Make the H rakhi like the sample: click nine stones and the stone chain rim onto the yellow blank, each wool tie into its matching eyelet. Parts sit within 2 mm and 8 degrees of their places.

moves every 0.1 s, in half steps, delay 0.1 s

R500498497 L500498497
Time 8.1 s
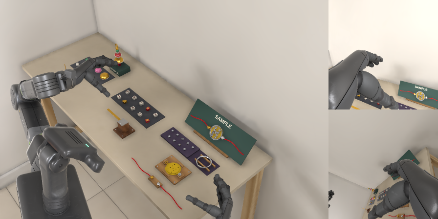C543 R518747426437483576576505565096t515488623i521606624m504606625r487607622l472604602e488808333 L444703508575564517485541410096t515512623i521394624m504394625r487393622l472396602e361731521

Lm500502500
Li498500500m500519499r500511501l500502501
Li496500500m500544485r500542494l502524507
Li495500500m502554462r502563467l506554496
Lm502539457r503549448l507560468
Li498500500m502516470l505537455
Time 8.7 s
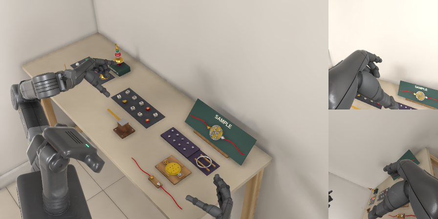C543 R518746426437483576576505565096t515488623i521606624m504606625r487607622l472604602e488808333 L444703508575564517485541410076t515512623i517395624m505448598r489451601l476439605e361732521

Ll501510466
Lm500501494l500500486
Li500501500m500500496r500500495l500499494
L501496499t500494501i500506501m500500497
L501494499t500489501i500511501
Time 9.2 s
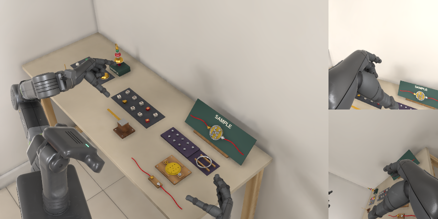C543 R518746426437483576576505565096t515488623i521606624m504606625r487607622l472604602e488808333 L444703508575564517485541410071t515512623i515396624m506456575r490460568l479462561e361732521

Lt500488501i500514498
Lt500489499i500514492
Lt500489493i500514484
Lt500487485i500511486
Lt500490484i501510491
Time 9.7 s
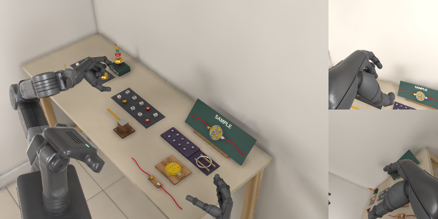C543 R518746426437483576576505565096t515488623i521606624m504606625r487607622l472604602e488808333 L444703508575564517485541410035t516489617i516422610m506456574r490460566l479461560e360731520

Lt501492489i502510497
Lt501489495i501510499
L500496494t501490499i501511501
Lt501490500i500504501
Lt501493500i501505500
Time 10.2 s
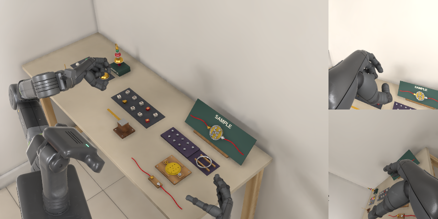C543 R518747426437483576576505565096t515488623i521606624m504606625r487607622l472604602e488808333 L444702507575564517485541410014t517475607i517436608m506456574r490460566l479461560e360730520

Lt501494500
Lt500501499i501504498
Lt500505500i500501500
R500492497e503492494 L499492496t500498500
R499478499501500499500e504472484 L497478494501500499500t500496500e490478496
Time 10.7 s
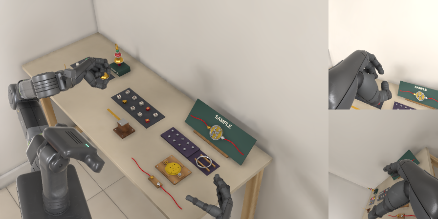C543 R518746426437483576576505565096t515488623i521606624m504606625r487607622l472604602e488807332 L444702507575564517485541410009t517472607i518439608m506456574r490460566l479461560e359730519

R497460497e504448476 L496460496e484460493
R497448494e504434476 L496448496t501496497i501506497m500500499r500499499l500500499e474442486
R499442496e505432480 L499442496t501489494i502513493m500500497r500500497l501500497e467430479
R501450499e501438487 L501448496t500499500i500501500m501500500r500499500l501500500e474436483
R501456499e497444489 L503454497t499503503i499494503m500500501r500500501l500500501e481446490
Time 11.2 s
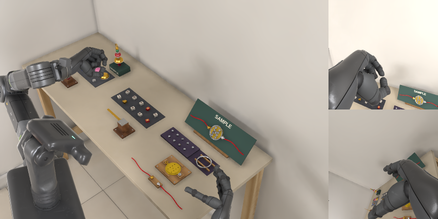C543 R518734425437483576576504565096t515488623i521606624m504606625r487607622l472604602e490795328 L443690507575564517486541410000t518462603i520447604m506456572r490460564l479461558e354718516

R503464500e493448490 L503460500m500500502e487452493
R503460500e494448492 L503458500e486450492
R501462499e496448493 L504460499t500501500e487450493
R504464499e494450492 L504460499e489450495
R504474499e491454492 L506472500e497462503
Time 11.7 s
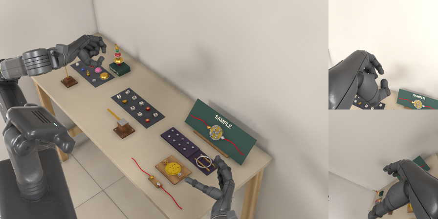C543 R518724426437483576576504565096t515488623i521606624m504606625r487607622l472604602e489780326 L444680507575564517486541410004t517467606i518439608m506457574r490460566l478461559e349704514

R504488499499500501500e494470492 L506486500499500501500e501480504
Re497490494 Le501494501
R503502500
hold
hold
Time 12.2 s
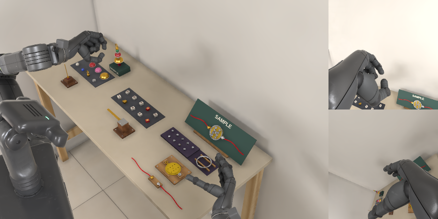C543 R518722426437483576576505565096t515488623i521606624m504606625r487607622l472604602e487774324 L444677507575564517485540410004t517467606i518439608m506457574r490460566l478461559e349699514

L501498499
L506500500501502501500
L517506503504506504500
L534516508509512508500
L554528513513518513500e531528525
L571544519517526517500e546542530
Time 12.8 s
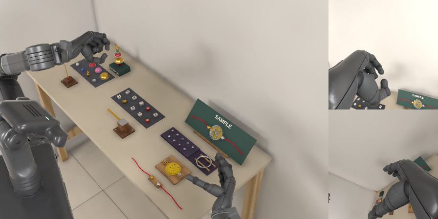C543 R518722426437483576576505565096t515488623i521606624m504606625r487607622l472604602e487774324 L447679508573566515480543412004t517467606i518439608m506457574r490460566l478461559e351700515

L584562523524532521500
L592580523530534521500e561570532
L599602518534536522500e555580520
L598620514537538522500e553596512
L592634506541538521500e551614502
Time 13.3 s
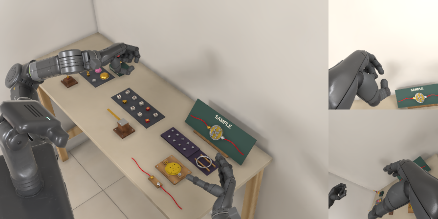C543 R519722426437483576576505565096t515488623i521606624m504606625r487607622l472604602e488774324 L469699514564576512448554434004t517467606i518439608m506457574r490460566l478461559e365716523

L582652496544538521500e544624487
L569660483546536519500e532624473
L556662471546534516500e518622459
L542658460545532513500e506616448
L526644453543530511500e496602441
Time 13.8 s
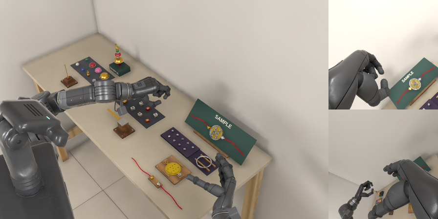C543 R519722426437483576576505565096t515488623i521606624m504606625r487607622l472604602e487774324 L489739512555580523422559479004t517467606i518439608m506457574r490460566l478461559e375747518

L515630447540526508500e489588439
L508606449535522507500e486572442
L502584455528518505500e488556449
L499560463521512504500e488538461
L498538473513508501500e491524475
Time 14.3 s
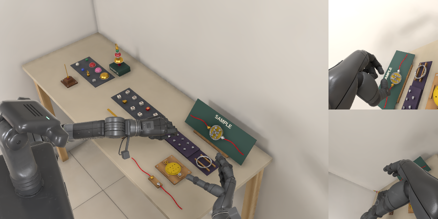C543 R519722426437483576576505565096t515488623i521606624m504606625r487607622l472604602e488774324 L493771501556574537418554516004t517467606i518439608m506457574r490460566l478461559e373769503

L498514487506504500500e496510487
Le499502499
hold
hold
hold
hold
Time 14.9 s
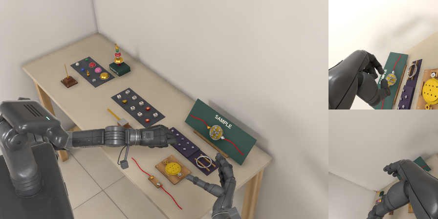C543 R519722426437483576576505565096t515488623i521606624m504606625r487607622l472604602e488774324 L493776498557572540418552523004t517467606i518439608m506457574r490460566l478461559e372772500

hold
L499498501
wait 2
L503500500499502504500i500499500
L513508513493504513500t500506501i499494500
L523516528485506521500t500507501i499493500
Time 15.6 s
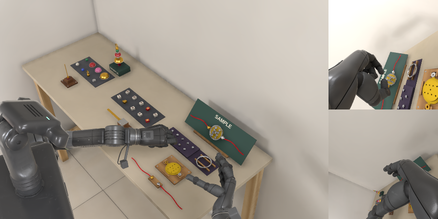C543 R519722426437483576576505565096t515488623i521606624m504606625r487607622l472604602e488774324 L493776498556573539417552523004t517467606i518439608m506457574r490460566l478461559e372771501

L530530541479508527500i499495500
L535544548479510530500t500502500
L533552549479510530500
L533556546479508530500
L530558541479508527500
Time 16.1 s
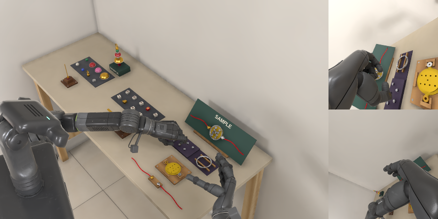C543 R519722426437483576576505565096t515488623i521606624m504606625r487607622l472604602e488774324 L500786508539589522409534522014t517473607i517432608m506457574r490460566l478461559e383758513

L529560536479510527500
L523554528481510529500
L517546520481508529500
L511532511485506521500
L504518504490504513500
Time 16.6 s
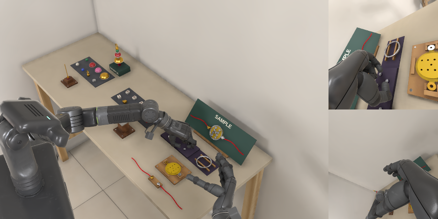C543 R519722426437483576576505565096t515488623i521606624m504606625r487607622l472604602e488774324 L507802516514599503404513525014t517473607i517432608m506457574r490460566l478461560e400757514

L500508500496502507500
hold
L499498499500500500500
hold
hold
L499500499t500497500i500503500
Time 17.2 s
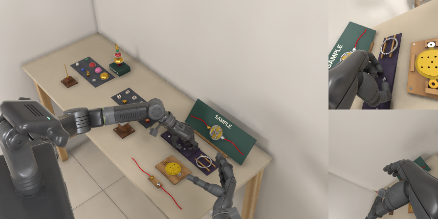C543 R519722426437483576576505565096t515488623i521606624m504606625r487607622l472604602e488774324 L507805517508600497404508527014t517473607i517432608m506457574r490460566l478461559e405757513

L499502499t500495500i501505500
L499506499i501505500
L499506499i501505500
L499504499i500505500
Lt500498500i500505500
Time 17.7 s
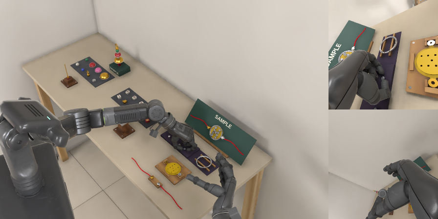C543 R519722426437483576576505565096t515488623i521606624m504606625r487607622l472604602e488774324 L507807517508600497404508527006t518468607i518439608m506457574r490460566l478461559e405758512

L499500499t500497500i500505500
Lt500497500i501505500
Lt500497500i501505500
Lt500499500i500503500
Lt500500499i500502498m500500499r500500499l500500499
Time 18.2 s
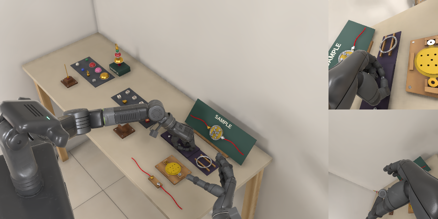C543 R519722426437483576576505565096t515488623i521606624m504606625r487607622l472604602e488774324 L507807517508600498404509527000t517465607i519445609m506457574r490460566l478461559e405758512

Lt500499498m500500497r500500497l501499498
Lt501498498i501503498l501500497
L499496499t500497499m500500497r500500497l501500497
L499488499m500500497r500499498l500499498
L499478496
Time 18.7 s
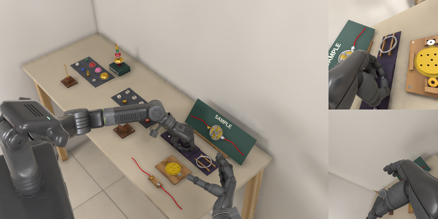C543 R519722426437483576576505565096t515488623i521606624m504606625r487607622l472604602e488774324 L507807517508600497404508527000t518466606i519445608m507456571r490460562l479461556e405758512

L496470490
L488466478
L477468455
L465474435
L461490426
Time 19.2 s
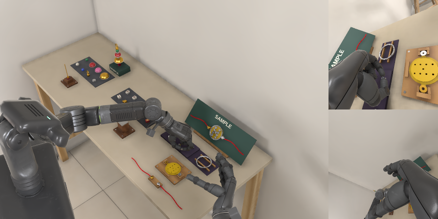C543 R519722426437483576576505565096t515488623i521606624m504606625r487607622l472604602e488774324 L504800510508600498404508527000t517466606i519445608m507456569r490459562l479460555e401756514

L464506431
L474518449
L485520472
L494516489
L499510496
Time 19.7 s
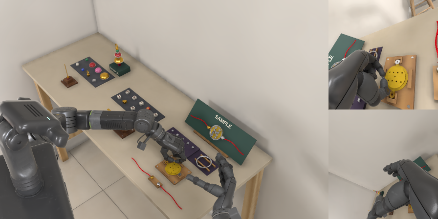C543 R519722426437483576576505565096t515488623i521606624m504606625r487607622l472604602e488774324 L497803498508600498404508527000t517466606i519445608m507456569r490459562l479460555e393757514

L499504499
hold
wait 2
L499500499
L499502499
L500506497
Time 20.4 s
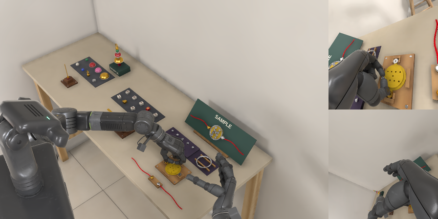C543 R519722426437483576576505565096t515488623i521606624m504606625r487607622l472604602e488774324 L497804498508600498404508527000t517466606i519445608m507456569r490459562l479460555e393758514

L500506497
L499504499
hold
hold
hold
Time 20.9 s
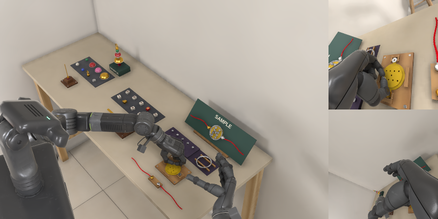C543 R519722426437483576576505565096t515488623i521606624m504606625r487607622l472604602e488774324 L497806498508600498404508527000t517466606i519445608m507456569r490459562l479460555e393758513

Lt501499499i500502499
Lt500499500i500501500
Lt500501500i500499500
Lt500502500i500498500
Lt500503501i500497500
Lt500502500i499494500m500500502r500500502l500500501
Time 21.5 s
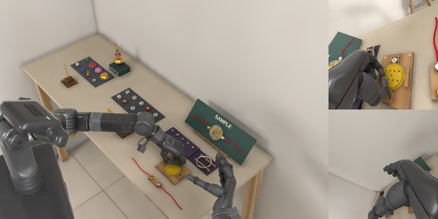C543 R519722426437483576576505565096t515488623i521606624m504606625r487607622l472604602e488774324 L497806498508600498404508527001t518467606i519444608m507456569r490459562l479460555e393758514

Lt500499500i499496500m500500503l500500502
Lt500499500m500500504
L500494497t500499500r500500502l500500502
L500490497m500500502
L497486500
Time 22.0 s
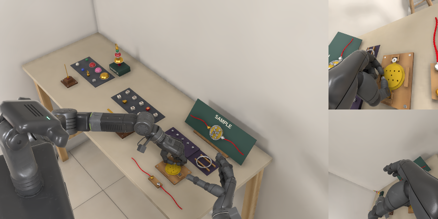C543 R519722426437483576576505565096t515488623i521606624m504606625r487607622l472604602e488774324 L497806497508600498404508527004t517467607i518439608m507457573r490459564l478460558e393758514

L490486504r500501501l500501501
L486490506
L480496506
L485500504
L492502503
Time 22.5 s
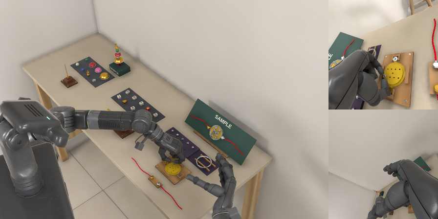C543 R519722426437483576576505565096t515488623i521606624m504606625r487607622l472604602e488774324 L494804499508600498404508527004t518467607i518439608m507457574r491460566l478461559e390757515

L497510500
L499516499
L499520499
L497528500
L497528500i499498502
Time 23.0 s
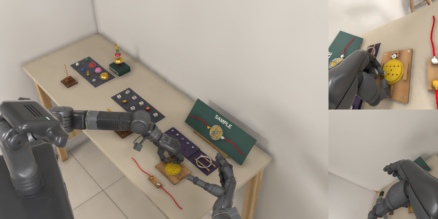C543 R519722426437483576576505565096t515488623i521606624m504606625r487607622l472604602e488774324 L494805499509600498404510527003t518467607i519441606m507457574r491460566l478461559e389757514

L494526500i499497504
Li499496506
Li498495507
Li498494507
L492514500t500506500i497486507
L493494502t500507500i497484507
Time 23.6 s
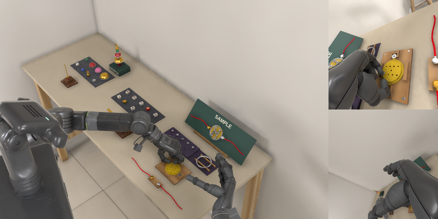C543 R518722425437483576576505565096t515488623i521606624m504606625r487607622l472604602e488774324 L494806499510599497404511527003t517467607i519442604m507457574r491460566l478461559e390757514

L504480507501502504500i497484507
L526472519i498487505
L543472533500504500500i500500499
L554478544500504500500i501507497
L560488553500504500500i501508497
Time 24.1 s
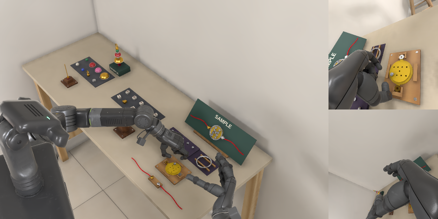C543 R519722426437483576576505565096t515488623i521606624m504606625r487607622l472604602e488774324 L499801505508600497405509529018t518474607i516426610m507457574r491460566l478461559e397756515

L565498557500504500500
L557506550500504500500
L547510540501504499500
L530514526503504500500
L516514512
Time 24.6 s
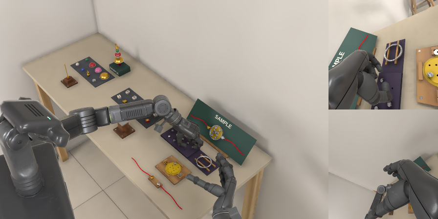C543 R519722426437483576576505565096t515488623i521606624m504606625r487607622l472604602e488774324 L513802517508600496406509532015t518474607i517432608m507457574r491460566l478461559e412756511

L504510504
L500504500
hold
hold
L499498499
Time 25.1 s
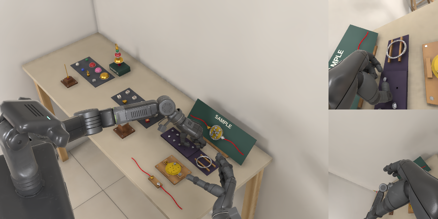C543 R519722426437483576576505565096t515488623i521606624m504606625r487607622l472604602e488774324 L516804519508600497406508533015t518474607i517432608m507457574r491460566l478461559e416756510

L499502499t500498500i501506500
L500506500
L500508500t500498500i501506500
L500508500t500497500i501506500
L499506499t500497500i500506500
Lt500497500i500506500
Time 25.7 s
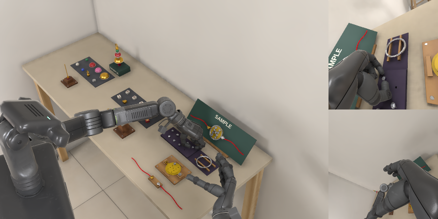C543 R519722426437483576576505565096t515488623i521606624m504606625r487607622l472604602e488774324 L516806519508600497406508533008t517471607i518440608m507457574r491460566l478461559e416757509

L499500499t500496500i501506500
Lt500496500i501506499
Lt500496500i500501499
Lt500500499i500502498
Lt501499499i501503498m500500498r499499498l501500498
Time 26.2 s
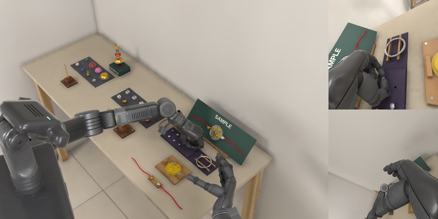C543 R519722426437483576576505565096t515488623i521606624m504606625r487607622l472604602e488774324 L516807519508600497406508533000t517466607i519446609m507457574r491460566l478461559e417757509

L499500499m500500497r500500497
Lt500499499m500500497r500500497l501500497
Lm500500497r500500497
L499494499
L499484499
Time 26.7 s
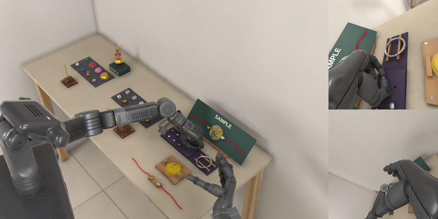C543 R519722426437483576576505565096t515488623i521606624m504606625r487607622l472604602e488774324 L516807519508600497406508533000t518466606i519446608m507456570r490460562l479461556e417757509

L494474494m500500499r500499499l500499499
L487468485
L474470469
L458472454
L447480440
